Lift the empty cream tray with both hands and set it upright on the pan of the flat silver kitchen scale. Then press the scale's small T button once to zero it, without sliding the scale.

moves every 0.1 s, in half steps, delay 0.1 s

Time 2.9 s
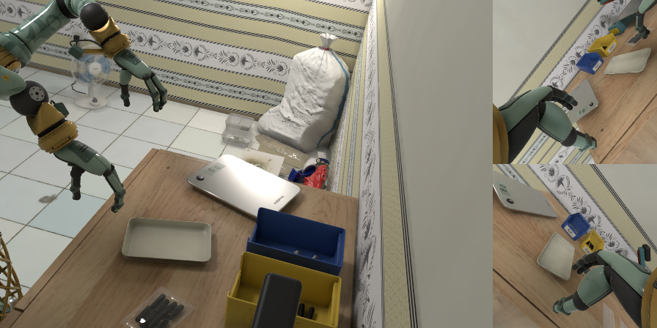C531 R456626418506600498597494477060t513503605i518574606m503576605e385557405 L463609484520598495409520537060t513497605i518426606m504424605e407578544

R513508501495500489500t500512500i500489500m500488500 L522486438481534462500t500488500i500511500m500512500
R513510501495500489500t500511500i500488500m500488500 L522492438477538467500t500489500i500512500m500512500
R513512501495502489500t500510500i500494500m500495500e513510535 L521498439477540475500t500490500i500506500m500505500
R511512502496502490500t500503500i500495500m500495500e514512529 L522502441477542479500t500497500i500505500m500505500
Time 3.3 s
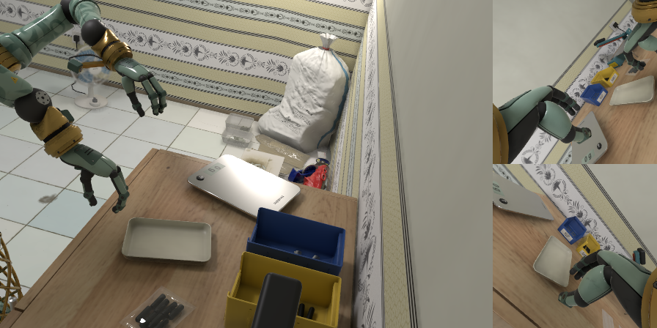C531 R460628418514599494596485477031t513517605i518561606m503561605e386558413 L469606469542587473431550552032t513483605i518439606m504439605e410582543

R510512501496500490500t500501500m500499500e514512529 L526510443480544487500t500499500m500501500
R510514501497500488500t500504499i500494499m500497499e516512525 L526516443481546493500t500496499i500506499m500503500
R509516499496502490500t500502499i500498499m500499499e519514514 L529520446485546495500t500498499i500502499m500501499e533440407
R509516499496502490500t500502500i500501500m500499500e521516503 L532524446493548497500t500498500i500499500m500501500
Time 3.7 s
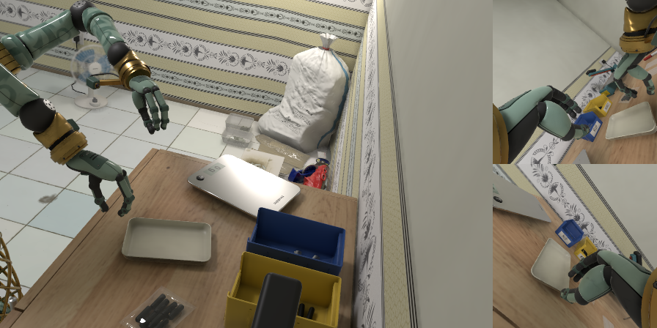C531 R463630419521597491595477477022t513521605i518555606m504557605e388559420 L474608456536577447456564563022t513479605i518445606m504443605e416581537

R510518501497500488500i500502500 L526542443507550503500i500498500
R511520502496500486500 L522558441517546504500
R509518504494500487500 L518568443529538501500
R507518503494500487500e528522484 L516576447542526495500
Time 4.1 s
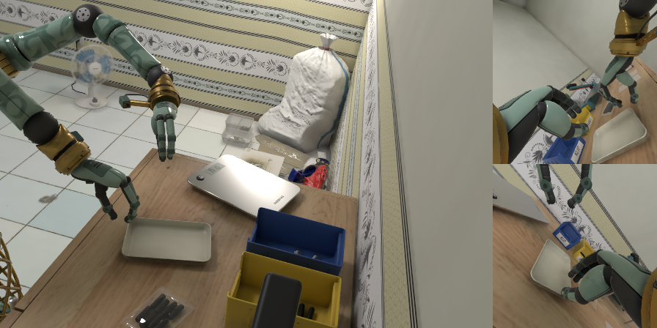C531 R466634419529595487592468477020t513523605i518555605m504556605e392563419 L481618443514579441480561577020t513477605i518445605m504444605e427580511

R504514502497500488500e526522481 L508570457543516489500
R502510499498502489500e521520484 L501558468536506486500
R499508498497502492500 L499542479527500487500
R498506501 L496528490518500491500
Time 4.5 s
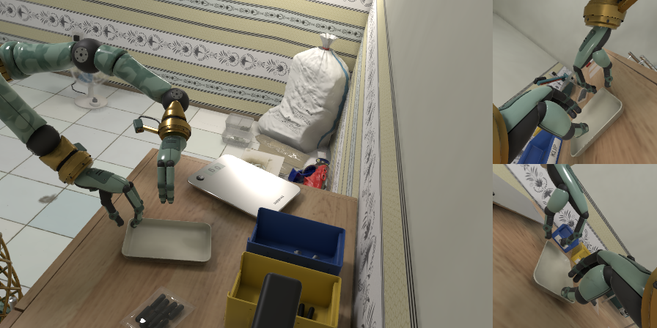C531 R469637419537591484589460477020t513523605i518556605m504556605e396566416 L484634435511593466495535594020t513477605i518444605m504444605e431590492

L496514498508500495500
hold
L495500503
hold
